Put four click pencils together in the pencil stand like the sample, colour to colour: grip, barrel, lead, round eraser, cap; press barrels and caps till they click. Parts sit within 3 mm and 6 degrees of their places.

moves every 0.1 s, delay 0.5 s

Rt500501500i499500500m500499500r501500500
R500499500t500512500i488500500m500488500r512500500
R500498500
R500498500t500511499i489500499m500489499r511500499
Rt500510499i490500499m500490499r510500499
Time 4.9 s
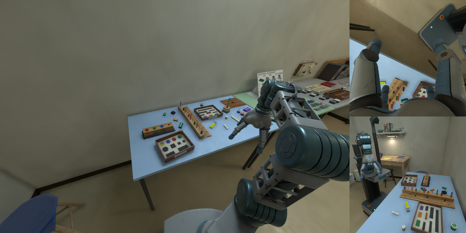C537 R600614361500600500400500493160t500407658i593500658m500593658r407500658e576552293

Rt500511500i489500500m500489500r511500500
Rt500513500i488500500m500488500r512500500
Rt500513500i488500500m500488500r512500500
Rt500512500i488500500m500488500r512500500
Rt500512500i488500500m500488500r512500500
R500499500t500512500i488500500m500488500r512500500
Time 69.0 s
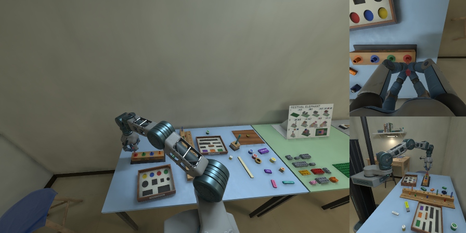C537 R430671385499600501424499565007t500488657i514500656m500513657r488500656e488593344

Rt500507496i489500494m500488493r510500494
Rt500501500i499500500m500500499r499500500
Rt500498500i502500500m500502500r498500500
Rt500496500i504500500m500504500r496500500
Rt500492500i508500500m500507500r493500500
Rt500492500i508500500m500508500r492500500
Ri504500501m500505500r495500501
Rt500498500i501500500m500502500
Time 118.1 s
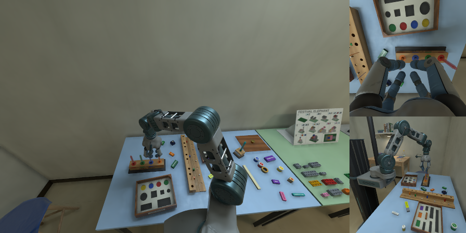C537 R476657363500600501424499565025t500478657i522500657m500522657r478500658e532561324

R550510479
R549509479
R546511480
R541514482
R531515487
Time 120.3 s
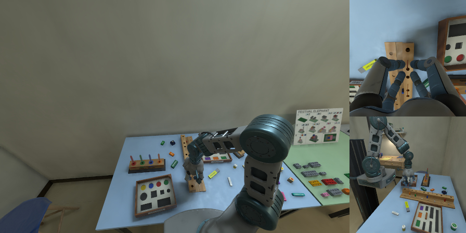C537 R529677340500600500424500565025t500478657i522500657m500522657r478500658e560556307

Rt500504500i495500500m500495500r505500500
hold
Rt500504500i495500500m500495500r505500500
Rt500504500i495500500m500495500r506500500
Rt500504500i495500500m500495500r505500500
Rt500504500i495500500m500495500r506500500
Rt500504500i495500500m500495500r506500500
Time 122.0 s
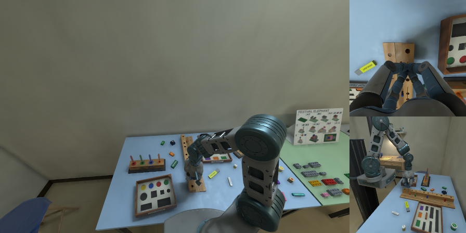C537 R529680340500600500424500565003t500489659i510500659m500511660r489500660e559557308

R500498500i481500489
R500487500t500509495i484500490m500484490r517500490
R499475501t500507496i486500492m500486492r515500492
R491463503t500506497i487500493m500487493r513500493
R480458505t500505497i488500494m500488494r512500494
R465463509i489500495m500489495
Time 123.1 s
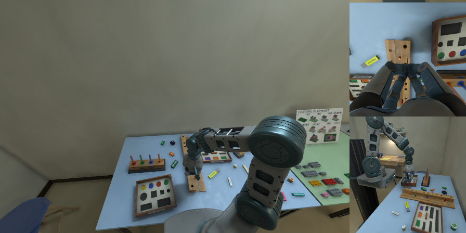C537 R523663342500600500424500565000t500492657i508500659m500508659r492500659e563554302

R445489515
R445489515e462512519
R446489514e461515518
R446489514
R446489515
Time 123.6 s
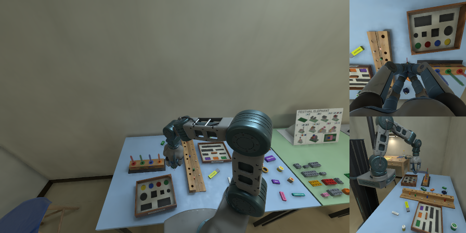C537 R496654350500600500424500565000t500492657i508500659m500508659r492500659e546557314

R445489515
R446489514
R446489514
R449490514
R455492512
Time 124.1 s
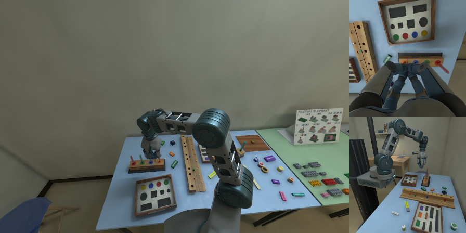C537 R467648357500600500424501565000t500492657i508500659m500508659r492500659e524564324

R468497508
R480502505
R491503503
hold
hold
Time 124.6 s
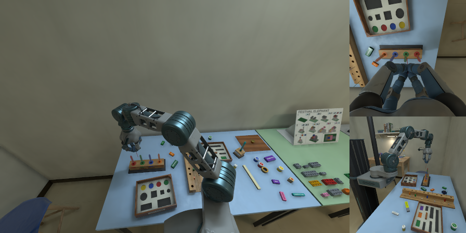C537 R439642365500600499424501565000t500492657i508500659m500508659r492500659e500573332

hold
hold
Rt500504498i490499494r510499494
Ri490499494r511499494
Ri490499495m501492496r511499495
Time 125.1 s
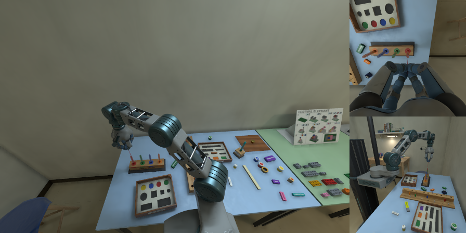C537 R431643367500600500424500565000t500492657i508500659m500508659r492500659e495575333

Ri490499495r510499495
Ri490499495r510499495
R500501500i490499495r510499495
R499506501i490499494r510499494
R498513502i490499495m501492496r510499495
R499520501i490499495m501492496r510499495
R500524500i490499495m501492496r510499495
R501524499i490499494m501492496r511499494
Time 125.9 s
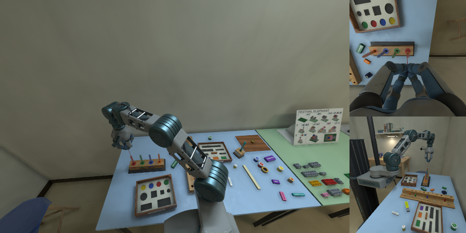C537 R431643367500600500424500565000t500492657i509500659m500508659r492500659e495575333

R501524499i490499494m501492496r511499494e500509502
R501521499t500503498i490498494m501492496r511498494e500509502
R502518499i490498495m501492496r510498495
R501513499i490498495m501492496r510498495
R501510499t500504498i490498495m501492496r510498494
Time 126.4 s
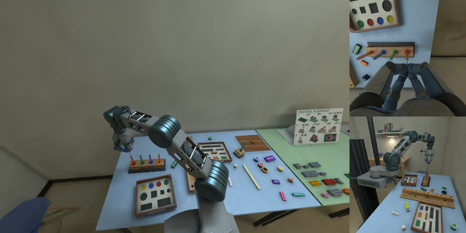C537 R431652368500600500424500565000t500492657i508500659m500508659r492500659e494578333

R500505500i490498494m501493496r510498494
R500502500i490498494m501493496r510498494
Ri490498495m501493496r510498495
Rt500504499i490498495m501493496r510498495
Rt500503499i492499496m501494497r508499496
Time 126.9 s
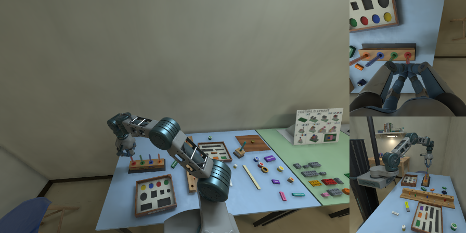C537 R432661367500600500424500565000t500491657i509500659m500508659r492500659e494581334

Rt500501500i497500499m500498500r503500499
Rt500499500i501500500m500501500r499500500
Rt500496500i503500500m500503500r497500500
Rt500495499i505500499m500505499r495500499
Rt500486499i514500498m500514498r485500498
Rt500490500i511500499m500511499r488500499
Rm500508499r492500499
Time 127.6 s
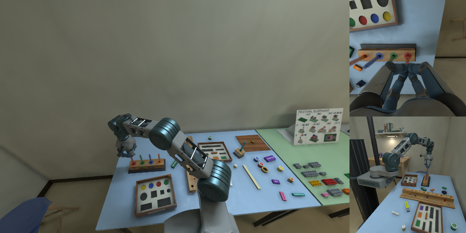C537 R432662367500600500424500565000t500491658i509500659m500510660r491500659e494581334

Ri502500500
hold
R501498500
R506491503m500499500
R513484508
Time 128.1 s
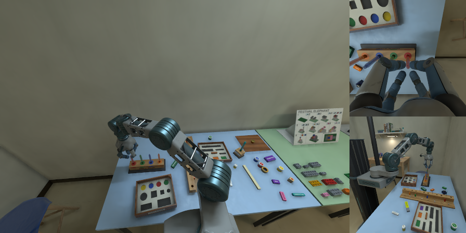C537 R432662367500600500424500565024t500479657i521500657m500521658r478500658e494581334

R527487517
R539494525
R546501529
R547504529
R547506529
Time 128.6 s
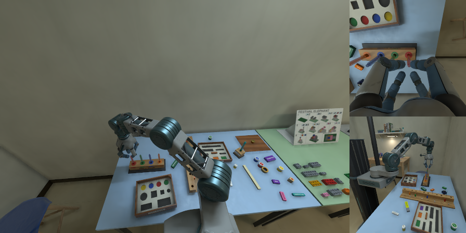C537 R434659368500600500424500565024t500478657i522500657m500522658r478500657e496579334

R547505529e529500510
R547505529
R547506529
R546506529
R547506529
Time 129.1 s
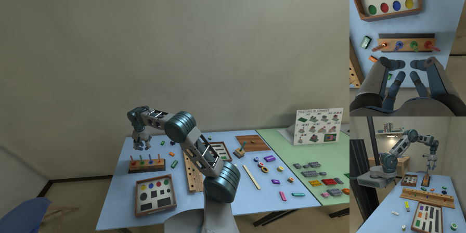C537 R457659383500600500424500565024t500478657i522500657m500521658r478500657e511575339

R547506529
R547506529
R546505529
R546505529
R546505529e522512514
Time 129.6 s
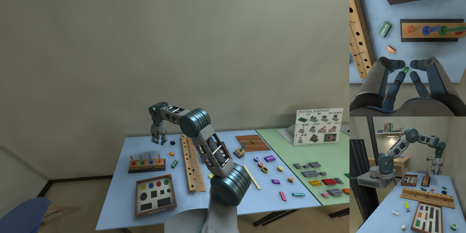C537 R482662398500600500424500565024t500478657i522500657m500521658r478500657e525576345

R546507529
R542509526
R535512522
R523514515
R513514508
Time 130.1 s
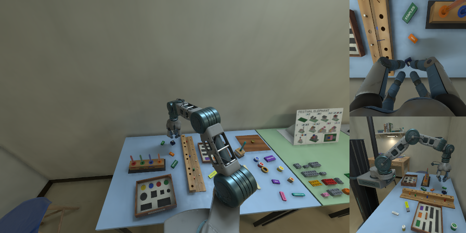C537 R507665414500600500424500565024t500478657i522500657m500521658r478500657e537579352

R504508503
hold
R500500500
hold
hold
